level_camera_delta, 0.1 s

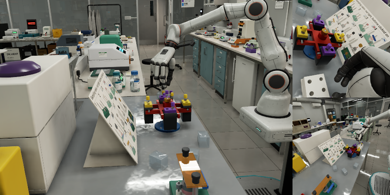R 95 374 1371, 1 100 -1, -64 -1 -77, 24, tips 21 44 177, 34 89 178, 9 90 178, -14 57 93, -31 55 84. Base. Camera 1374, -1 31 95, 100 2 0

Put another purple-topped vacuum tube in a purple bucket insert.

R494519518501499500501t500500500i501500500m500500500r500500500l501500500 B500500500
